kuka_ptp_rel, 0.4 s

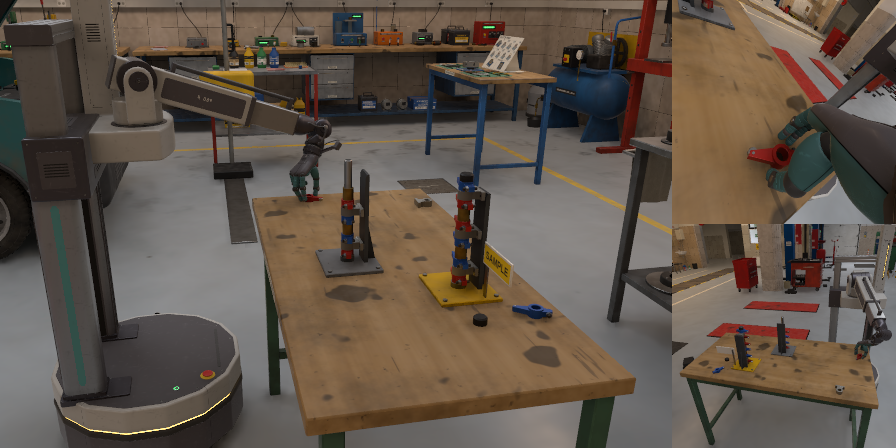R joints -11 71 138 -23 -101 158, 565 7 21, 10 -13 -99, -79 -61 0, 46, tips 15 17 122, 24 78 123, 6 78 123, -9 31 78, -18 32 70. Torso joints 677. Base. Camera 200 -1929 637, 22 91 -34, 97 -23 0

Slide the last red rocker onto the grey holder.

PTP_REL {A1 -0.02, A2 -0.10, A3 0.2, A4 0.02, A5 0.09, A6 0.06}
GRIP(36.2)
SET_thumb({thumb_x -0.1, thumb_y 6.3, thumb_z 0.0})
SET_index({index_x 0.0, index_y -5.2, index_z 0.0})
SET_middle({middle_x 0.0, middle_y -6.1, middle_z 0.0})
